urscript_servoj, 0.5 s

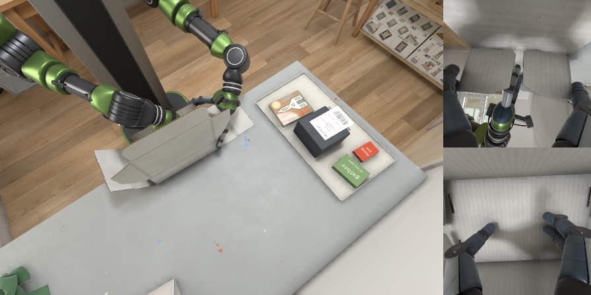R joints -28 -5 93 31 -60 105, 442 5 800, 24 -3 -97, -2 -100 3, 78, tips 0 -45 145, 12 50 147, -12 51 146. L joints 12 -6 86 62 -60 157, 449 111 830, -8 -77 -63, 99 -11 0, 126, tips 0 95 132, 12 -93 135, -12 -97 132. Torso joints 704. Base. Camera 799 -14 1497, -34 17 -92, 58 81 -6
servoj([-0.4866, -0.0867, 1.6200, 0.5476, -1.0529, 1.8307]) # right
rq_move(97) # right
set_thumb([0.000, -0.045, 0.145]) # right
set_index([0.012, 0.050, 0.147]) # right
set_middle([-0.012, 0.051, 0.146]) # right
servoj([0.2170, -0.1131, 1.5035, 1.0891, -1.0486, 2.7456]) # left
rq_move(0) # left
set_thumb([0.000, 0.095, 0.132]) # left
set_index([0.012, -0.093, 0.135]) # left
set_middle([-0.012, -0.097, 0.132]) # left
set_torso([0.704])
set_base([0.000, 0.000, 0.0000])

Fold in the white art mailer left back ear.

servoj([-0.4841, -0.0986, 1.6521, 0.5269, -1.0685, 1.8616]) # right
rq_move(87) # right
set_thumb([0.000, -0.050, 0.146]) # right
set_middle([-0.012, 0.050, 0.146]) # right
servoj([0.2202, -0.1107, 1.4971, 1.0894, -1.0505, 2.7404]) # left
set_thumb([0.000, 0.090, 0.136]) # left
set_index([0.012, -0.088, 0.137]) # left
set_middle([-0.012, -0.091, 0.136]) # left
set_base([0.000, 0.000, -0.0001])
